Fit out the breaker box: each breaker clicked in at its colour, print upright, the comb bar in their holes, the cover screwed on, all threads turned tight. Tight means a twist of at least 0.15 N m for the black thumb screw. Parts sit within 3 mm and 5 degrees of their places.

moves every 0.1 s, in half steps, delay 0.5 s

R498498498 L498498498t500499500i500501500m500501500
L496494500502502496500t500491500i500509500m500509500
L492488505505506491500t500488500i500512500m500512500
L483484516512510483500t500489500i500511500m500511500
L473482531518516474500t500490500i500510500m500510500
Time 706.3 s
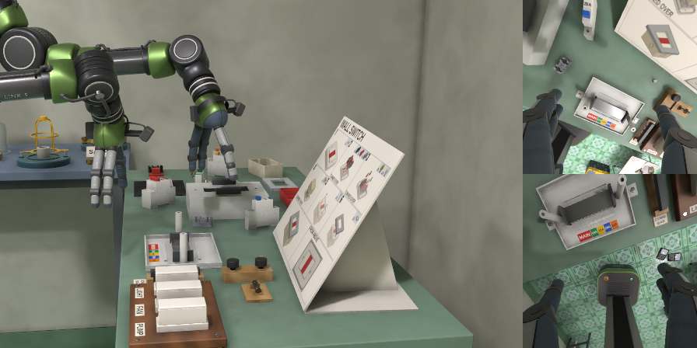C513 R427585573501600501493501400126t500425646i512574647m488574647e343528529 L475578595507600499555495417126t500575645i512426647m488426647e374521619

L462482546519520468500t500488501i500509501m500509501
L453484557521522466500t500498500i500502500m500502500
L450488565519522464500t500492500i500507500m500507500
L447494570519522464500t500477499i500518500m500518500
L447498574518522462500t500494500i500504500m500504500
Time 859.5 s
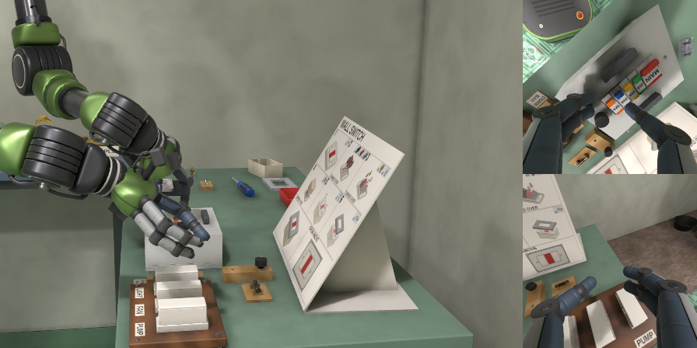C513 R475584495580557484481500402037t500472645i512527646m488526646e348535519 L457595566517596523555472579041t500530645i512472647m488472647e385530606

L568498453
L584496455498498502500
L572498481
L535498513
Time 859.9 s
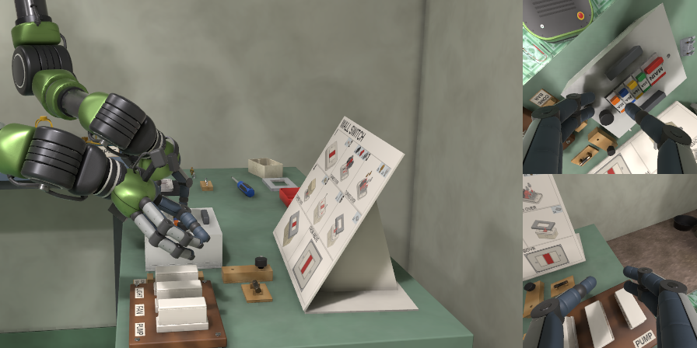C513 R474584494580557484481500402037t500472645i512527646m488526646e348535519 L457595565517596523555472579041t500530645i512471647m488471647e386530606

L497498534
L464498546
L447498552
L436502561502502500500i500505499
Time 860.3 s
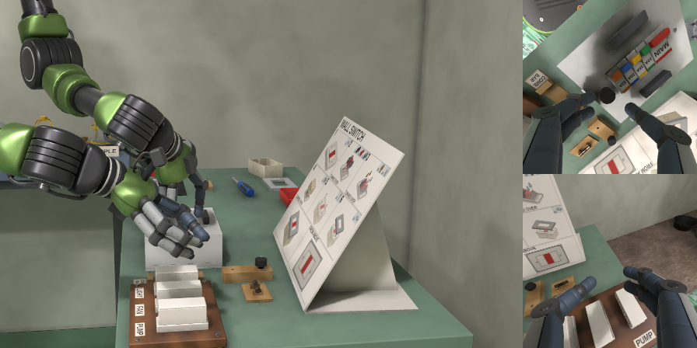C513 R475584494580557484481500402037t500472645i512527646m488526646e348535519 L468595559516596523554472579041t500530645i512471647m488471647e395525597

L439502556i500508499
L448504523
L472502477502500500500i500501500m500509499
L518498438m500504499
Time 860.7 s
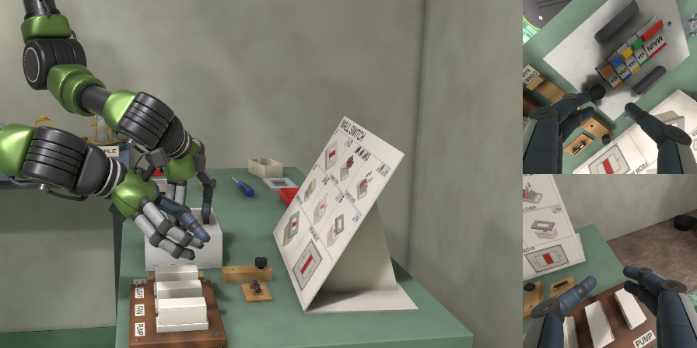C513 R474584494580557484481500402037t500472645i512527646m488526646e348535519 L466594564516596522554473580044t500530645i512464648m488471647e391528602

L559498426m500501500
L577498448
L568498479
L533498513
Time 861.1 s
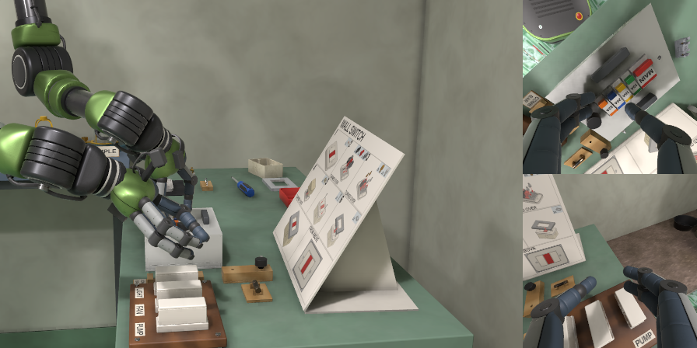C513 R474584495580557484481500402037t500472645i512527646m488526646e348535519 L458595569516596522555473579041t500530645i512472647m488470647e385531608

L498498536
L467498548
L449498551
L436502561
